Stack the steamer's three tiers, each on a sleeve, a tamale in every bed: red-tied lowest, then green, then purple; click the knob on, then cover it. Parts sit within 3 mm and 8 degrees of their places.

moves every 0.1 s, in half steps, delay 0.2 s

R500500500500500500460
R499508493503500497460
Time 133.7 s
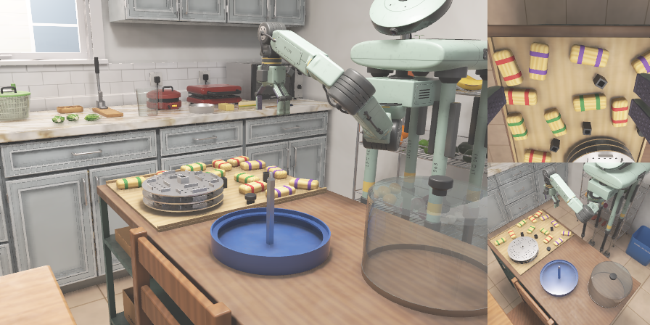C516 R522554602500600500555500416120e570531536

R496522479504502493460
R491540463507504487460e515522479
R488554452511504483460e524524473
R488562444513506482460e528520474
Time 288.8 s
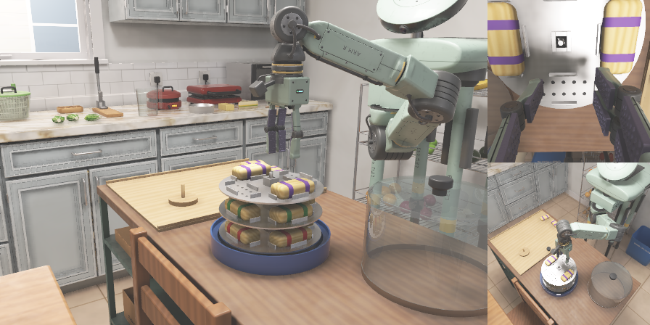C516 R522554477500600500448500585054e604529488

R488528609503502500500
R488528609503502500500
R488528609503504500500
R490526605
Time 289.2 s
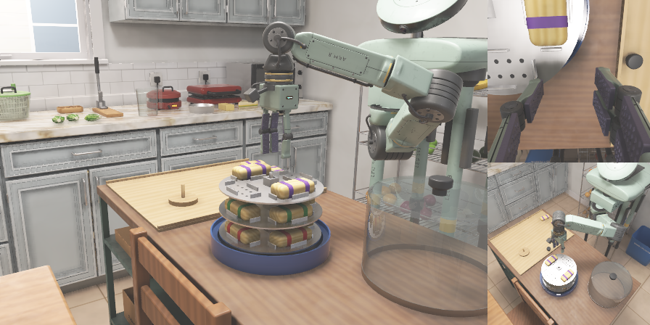C516 R520560500500600499450501587054e604528489

R490528608503502500500e468498505
R490528608503502500500e453514499
R488526606501504501500e442522499
R488528606e439510508
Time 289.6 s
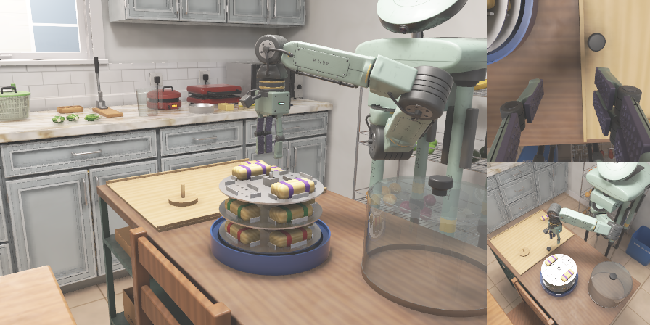C516 R517566523501600500452501588054e599527490

R488528606501502499500e439500516
R490526605501504499500e427516515
R490528608e421518521
R488526603501502501500e427506529
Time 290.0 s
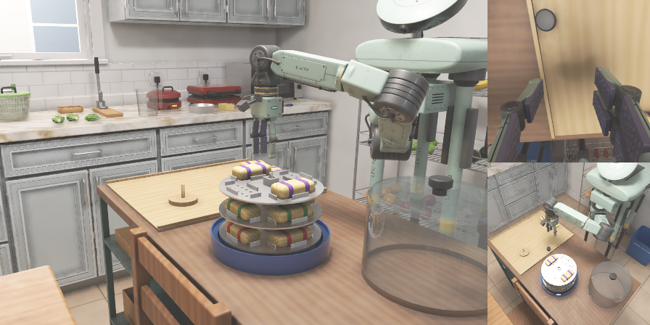C516 R515572546501600499453501589054e587529492

R488526606501502501500e417516533
R490526608501504501500e413518541
R488528606e420510548
R490526608e414520556
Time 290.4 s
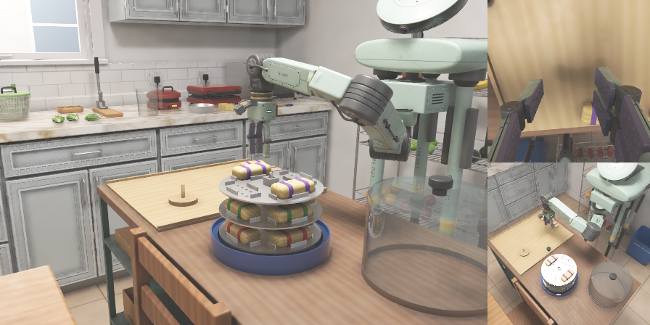C516 R513577569500600500455500590054e569532498

R490526605503502500500e417522562
R490526602503504500500e430510566
R490526602501504501500e437502573
R490524599
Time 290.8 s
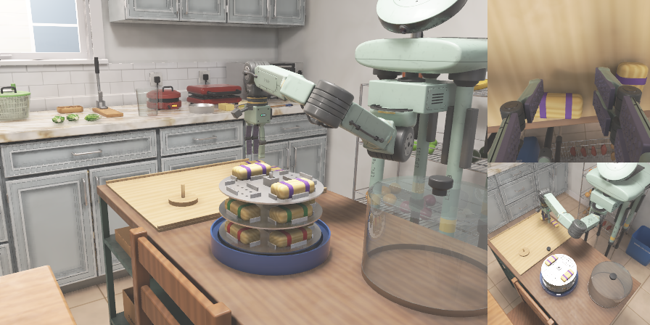C516 R510584592501600500457500590054e551535510

R492520579500502500500
R494514555
R496506530
hold
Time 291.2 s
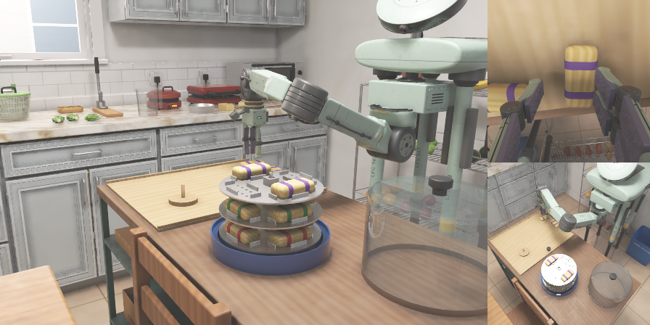C516 R509588611501600499459501591054e539535525

R500500500
hold
R500504500
R499518499
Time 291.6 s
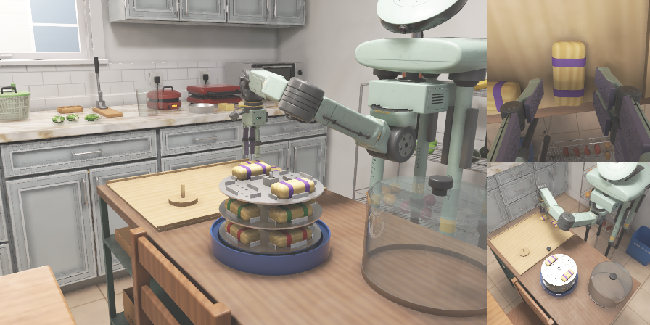C516 R508589614500600500459500591054e537535529

R499534499
R499540499
R500536500
R500522500
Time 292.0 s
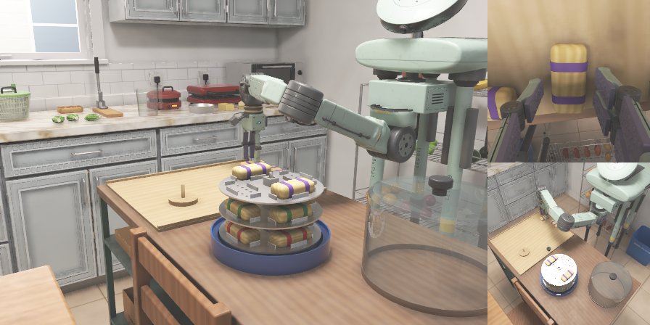C516 R508594614501600500459500591054e536537528

hold
hold
R500498500501500501482
hold
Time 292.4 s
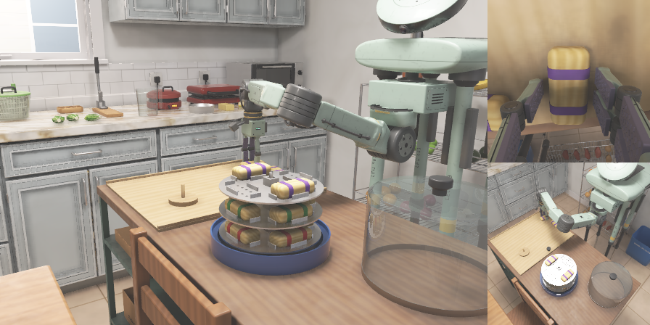C516 R508598614500600500459500591054e536539528

R500500500
hold
hold
hold
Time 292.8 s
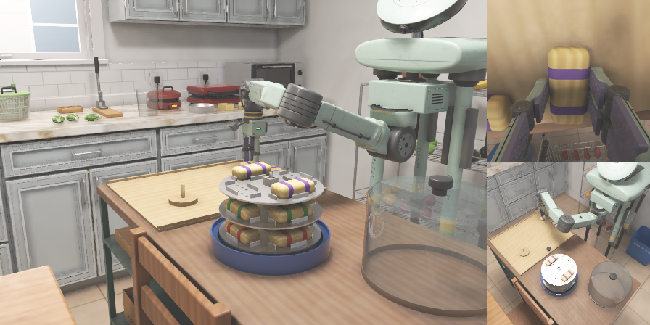C516 R508597614500600500459500591040e536539527

R500500500500500500495
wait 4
R500478500
R500456497
R500440483500504500500
R500436466500510500500
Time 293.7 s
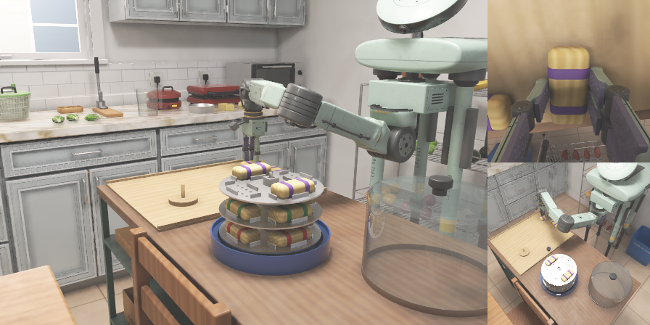C516 R508597614500600500459500591040e536538527

R497446438499516499500
R493458415499522499500e535508442
R493468401500526500500e540520433
R495472397500528500500
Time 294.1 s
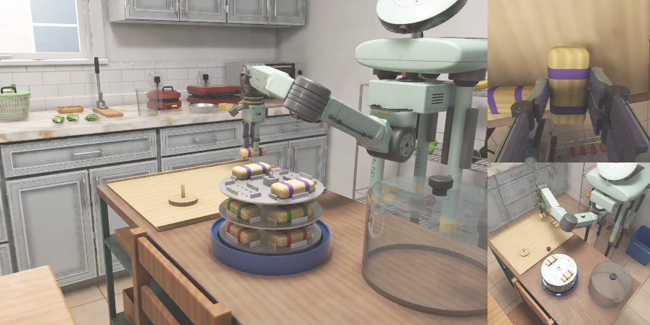C516 R508583606500600500465500594040e541534523

R493474395499528499500
R493474398499526499500
R493474395499526499500
R495472394499528501500e562492454
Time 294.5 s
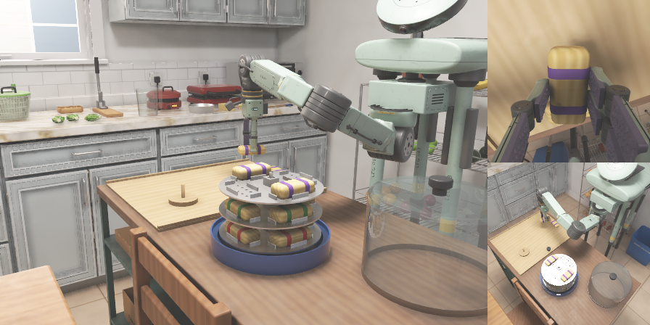C516 R506577585500600501485499599040e550538508

R495474397499528501500e562488460
R495472397499526499500e558488467
R492474397499526499500e556484474
R493474398499528501500e551488477
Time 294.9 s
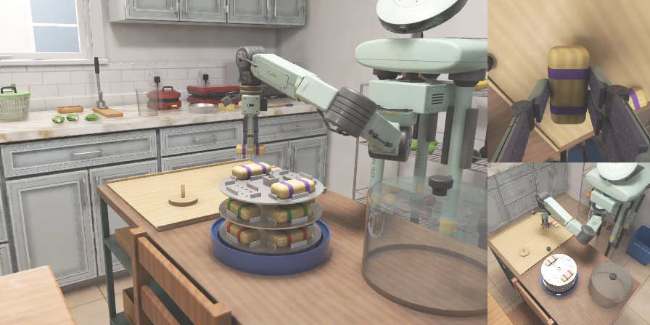C516 R505571562500600501505499600040e563539498

R495472397499528501500e552482481
R495472394500528500500e545486485
R493474395499528499500e534494488
R492474397497528500500e532484495
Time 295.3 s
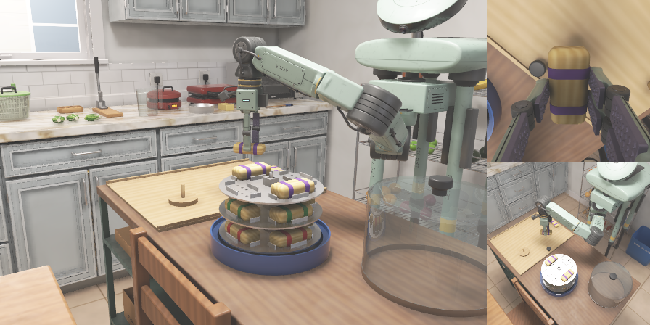C516 R504565540500600501525499597040e574536493

R493474398499526501500e528484497
R495472400499526501500
R493474398499528501500
R493474395497528500500
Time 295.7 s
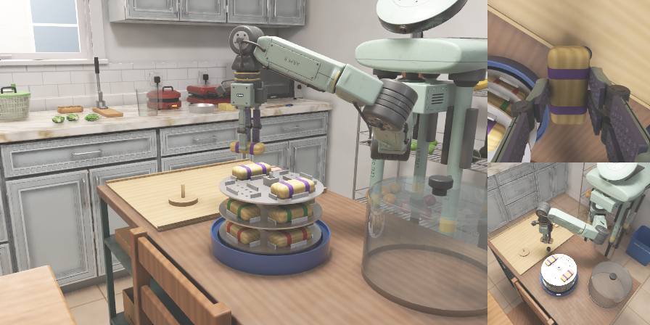C516 R502559517500600501544499590040e581533491

R493472395497528500500e496488507
R493472395497528500500e494476514
R492472397499528501500e487472519
R492474400499526501500e478472523
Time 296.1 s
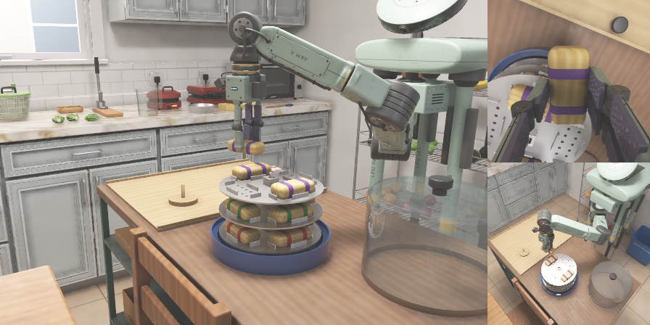C516 R501554495500600501561499579040e582533491

R492476397497528500500e464472532
R492486400497526500500e452480534
R492514414499524501500e461502520
R494544435496518501500
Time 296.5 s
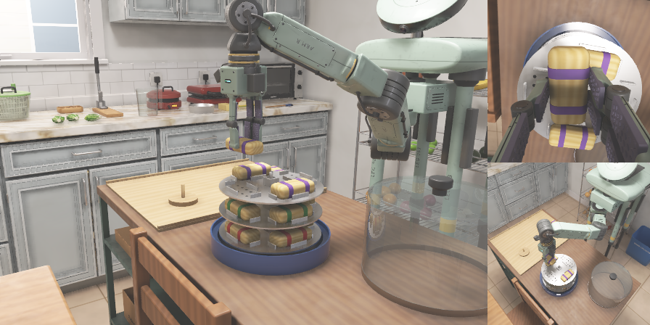C516 R500548472501600501576499565040e577527496

R495556462497510500500
R497550486
R499530499
hold
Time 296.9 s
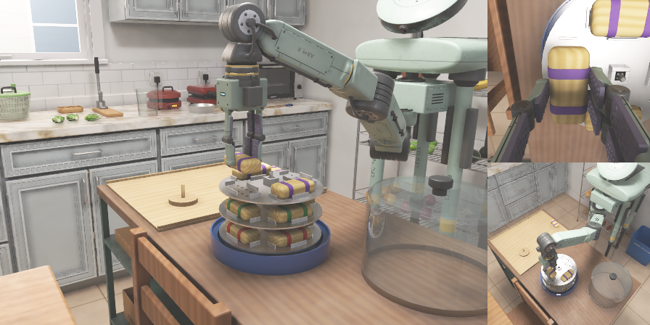C516 R499555457500600501584499554040e572530497

R499500501
hold
hold
hold
R501512501
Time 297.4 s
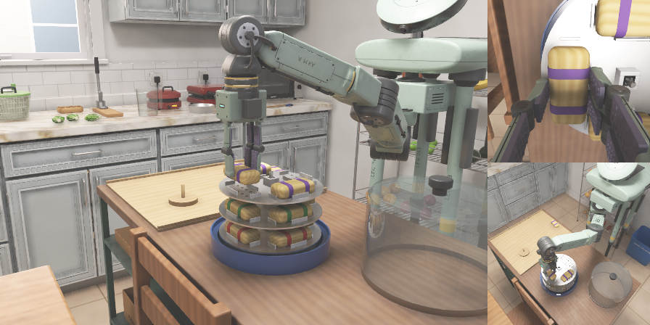C516 R499559457500600501584499554040e573532495

R501526501
R503528500
R501522499
R500512500
